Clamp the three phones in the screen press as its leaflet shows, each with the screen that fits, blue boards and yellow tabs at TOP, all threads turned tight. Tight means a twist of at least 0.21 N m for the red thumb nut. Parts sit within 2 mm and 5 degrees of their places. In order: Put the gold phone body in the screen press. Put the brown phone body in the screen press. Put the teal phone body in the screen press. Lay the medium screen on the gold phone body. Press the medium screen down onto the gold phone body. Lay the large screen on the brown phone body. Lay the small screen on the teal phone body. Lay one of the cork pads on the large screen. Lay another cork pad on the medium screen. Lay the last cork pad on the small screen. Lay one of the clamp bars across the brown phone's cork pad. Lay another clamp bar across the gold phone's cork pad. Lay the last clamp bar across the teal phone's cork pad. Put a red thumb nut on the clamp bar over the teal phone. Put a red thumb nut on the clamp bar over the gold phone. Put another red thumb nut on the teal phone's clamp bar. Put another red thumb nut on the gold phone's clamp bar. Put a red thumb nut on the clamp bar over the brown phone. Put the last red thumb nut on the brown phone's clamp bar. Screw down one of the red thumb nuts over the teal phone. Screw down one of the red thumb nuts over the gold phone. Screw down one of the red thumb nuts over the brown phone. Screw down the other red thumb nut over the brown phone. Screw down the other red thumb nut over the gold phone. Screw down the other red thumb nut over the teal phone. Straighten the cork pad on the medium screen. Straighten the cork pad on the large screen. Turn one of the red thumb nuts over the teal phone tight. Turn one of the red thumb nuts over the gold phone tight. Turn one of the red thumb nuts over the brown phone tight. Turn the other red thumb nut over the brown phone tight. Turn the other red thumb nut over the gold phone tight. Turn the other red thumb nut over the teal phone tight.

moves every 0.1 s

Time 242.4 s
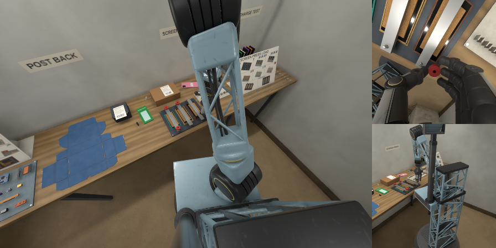C558 R535683387500600501551500586028t500475676i530520677m500526678r470520677e509519324

R453500468500473500500e493489473
R453500468500474500500
R457500470499476500500
R463500474499479501500
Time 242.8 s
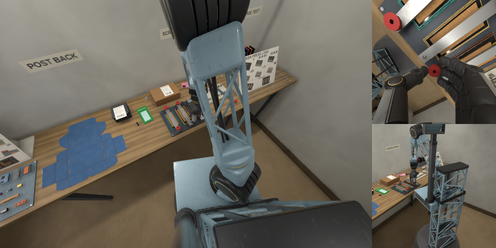C558 R515683373501600501513499599028t500475676i530520677m500526678r470520677e506515313

R478500485500487501500
hold
R500500500
hold
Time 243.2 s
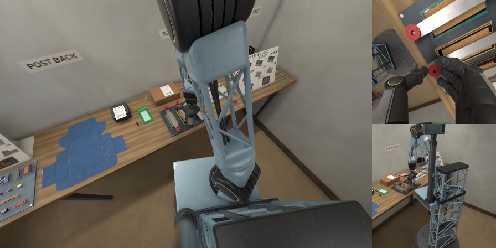C558 R509683369500600501502499600028t500475676i530520677m500526678r470520677e506514310

hold
hold
hold
R501504499
R501508498
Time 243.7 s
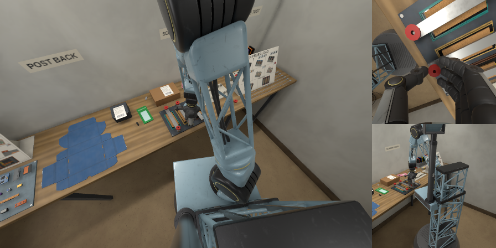C558 R509684369500600501502499600028t500475676i530520677m500526678r470520677e506514311

R501509499
R501506500500502500500
R500503500499510500500
R500501500499520500500
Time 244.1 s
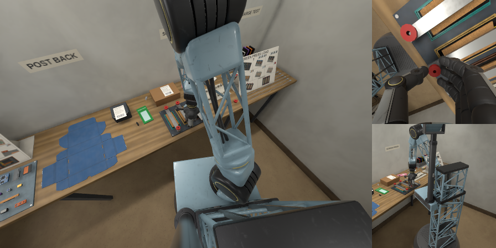C558 R510687369500600500513500599027t500475676i530520677m500525678r470520677e504515313

R499500500500534500500
R500500500500546500500m500491498e476507491
R500500500500551500500
R499500500500551500500
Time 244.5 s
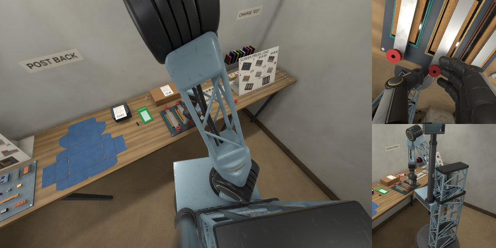C558 R510687369500600500573500569026t500476675i530520677m500525678r470520677e496518310

R500500500500550500500
R500500500499549500500r500499500e471513491
R500500500499549499500i500499500
R500500500500549499500t500505499
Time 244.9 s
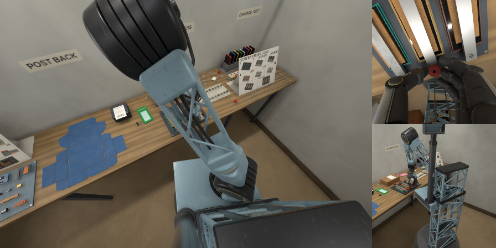C558 R510686369501600499600499500026t500475676i530519677m500524679r470519677e484523306

R500500500500547500500t500504499m500493498
R500500500500531500500t500502500m500497499
R500501500500512500500t500500499i500501500m500501500r500501500
Rt500499500i500502500
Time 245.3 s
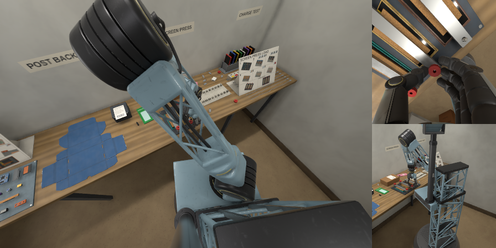C558 R510687369500600499593499463027t500475676i530519677m500525679r470519677e477527304

Rr500502500
Rt500499500i500502500m500501500r500502500
Rt500497500i500503500m500502500r500503500
Rt500493500i500507500m500506499r500507500
Rt500494500i500507501m500504500r500507501
